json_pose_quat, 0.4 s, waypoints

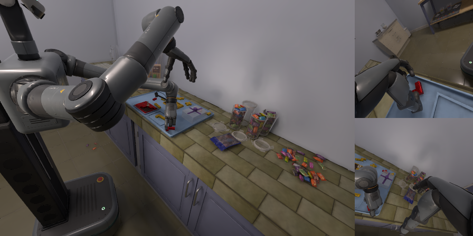R 567 -206 1119, 1 0 -100, 100 0 1, 96, tips 17 -11 123, 29 104 124, 6 105 125, -18 105 121. L 586 -93 789, 0 1 -100, 35 93 1, 26, tips 17 -17 108, 27 -75 109, 6 -44 75, -13 -40 66. Base. Camera 258 -792 1345, 41 74 -54, 90 -44 8
{"right": {"position": [0.567, -0.206, 1.119], "rotation": [0.003, 0.707, 0.707, 0.003], "gripper": 0.096, "thumb": [0.017, -0.011, 0.123], "index": [0.029, 0.104, 0.124], "middle": [0.006, 0.105, 0.125], "ring": [-0.018, 0.105, 0.121]}, "left": {"position": [0.586, -0.093, 0.789], "rotation": [0.000, -0.180, -0.984, -0.004], "gripper": 0.026, "thumb": [0.017, -0.017, 0.108], "index": [0.027, -0.075, 0.109], "middle": [0.006, -0.044, 0.075], "ring": [-0.013, -0.040, 0.066]}, "base": [0.000, 0.000, 0.000]}

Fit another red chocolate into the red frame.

{"right": {"position": [0.566, -0.205, 1.119], "middle": [0.006, 0.104, 0.125]}, "left": {"position": [0.587, -0.092, 0.768], "rotation": [-0.002, -0.179, -0.984, -0.004], "ring": [-0.013, -0.041, 0.066]}}
